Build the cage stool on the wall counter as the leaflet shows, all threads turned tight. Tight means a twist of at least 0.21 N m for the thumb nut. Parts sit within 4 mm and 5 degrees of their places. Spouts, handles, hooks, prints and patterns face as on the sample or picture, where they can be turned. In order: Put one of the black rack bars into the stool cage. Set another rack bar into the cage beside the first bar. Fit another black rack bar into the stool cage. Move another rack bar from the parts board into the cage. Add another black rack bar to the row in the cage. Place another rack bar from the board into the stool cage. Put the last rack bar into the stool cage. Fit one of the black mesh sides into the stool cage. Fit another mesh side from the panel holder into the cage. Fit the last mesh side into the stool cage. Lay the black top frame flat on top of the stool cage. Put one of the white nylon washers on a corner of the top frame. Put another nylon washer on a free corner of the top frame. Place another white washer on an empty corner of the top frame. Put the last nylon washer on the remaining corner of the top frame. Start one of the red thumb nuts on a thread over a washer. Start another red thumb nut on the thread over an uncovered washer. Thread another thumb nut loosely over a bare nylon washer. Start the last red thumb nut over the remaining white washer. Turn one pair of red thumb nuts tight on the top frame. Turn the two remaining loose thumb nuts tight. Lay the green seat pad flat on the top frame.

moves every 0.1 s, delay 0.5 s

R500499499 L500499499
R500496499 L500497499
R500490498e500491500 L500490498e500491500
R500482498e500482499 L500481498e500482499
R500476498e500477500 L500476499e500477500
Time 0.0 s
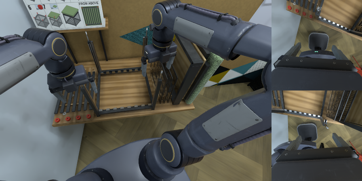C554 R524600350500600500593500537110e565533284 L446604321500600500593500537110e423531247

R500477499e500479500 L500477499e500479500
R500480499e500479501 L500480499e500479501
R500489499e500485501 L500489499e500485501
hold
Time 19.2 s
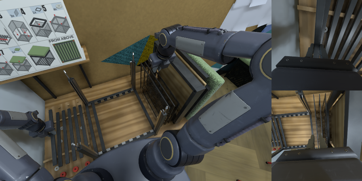C554 R528618370492597524593498537016e565533289 L371699313499600500590500544020e388571284

L554497511500490500500
L556498507500492500500
L556498501
L556499498500500499500
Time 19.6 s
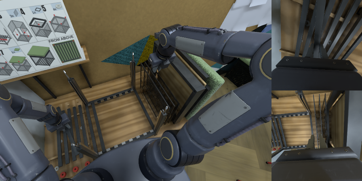C554 R528618370492597524593498537016e565533289 L393697320500600500579500561020e403566294

L555500498499507498500
L550501501498513498500
L541501504497516498500
L531502506497518498500
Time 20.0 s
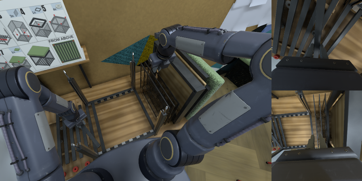C554 R528618370492597524593498537016e564533289 L417697325499600500570500571020e422563302

L521503508497518497500
L517504510497517497500
L508506514498511498500
L500508516500506500500
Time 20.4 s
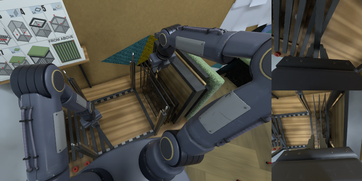C554 R528618370492597524593498537016e564533289 L439697325501600498579500562020e438563305

L498506510
hold
hold
hold
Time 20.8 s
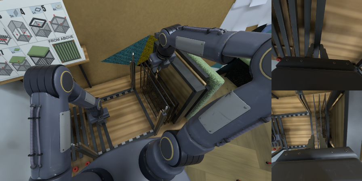C554 R528618370492597524593498537016e564533289 L448699329503600492592500540020e442566307

hold
hold
L499499499
hold
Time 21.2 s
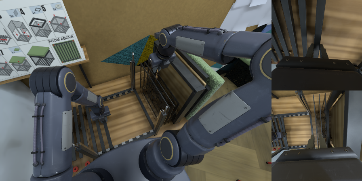C554 R528618370492597524593498537016e564533289 L447701333503600493593500537020e442569310

L499500499
hold
L499499499
hold
L499504499499500500500
L498513500
L498518502
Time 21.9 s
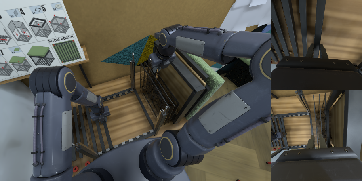C554 R528618370492597524593498537016e564533289 L447701333503600493593500537020e442569310

L497515504503500500500
L497512503505500501500
L498511501506500502500
L500508500504499502500
hold
